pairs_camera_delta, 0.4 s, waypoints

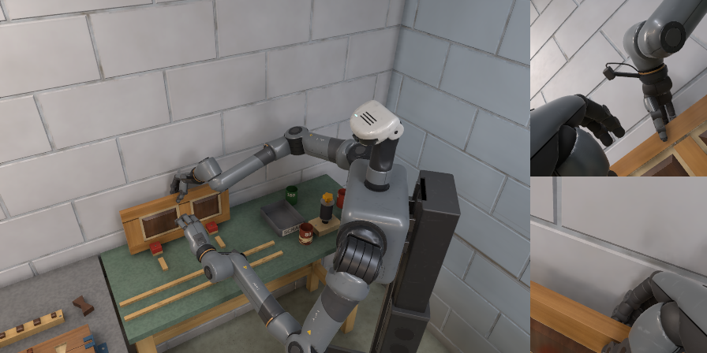R -342 79 1567, -37 84 38, -55 -53 64, 15, tips 18 29 123, 25 62 125, 6 61 124, -14 60 120. L -262 186 1404, -51 2 86, 30 94 15, 62, tips 17 -7 123, 27 -85 125, 6 -86 125, -16 -86 121. Base. Camera 1180, 0 -82 -58

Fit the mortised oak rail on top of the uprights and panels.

R: position x=-1 y=+14 z=+11 rotation rx=+0.0 ry=-0.1 rz=+0.0 grip=-15 thumb thumb_x=+5 thumb_y=+39 thumb_z=-19 index index_x=-2 index_y=-23 index_z=-10 middle middle_x=+0 middle_y=-12 middle_z=-6 ring ring_x=+0 ring_y=-2 ring_z=-1 | L: position x=-1 y=+0 z=+1 rotation rx=+0.0 ry=+0.0 rz=+0.0 grip=+1 thumb thumb_x=+0 thumb_y=+0 thumb_z=+0 index index_x=+0 index_y=+0 index_z=+0 middle middle_x=+0 middle_y=+0 middle_z=+0 ring ring_x=+0 ring_y=+0 ring_z=+0 | base forward=+0 left=+0 turn_left=+0.0
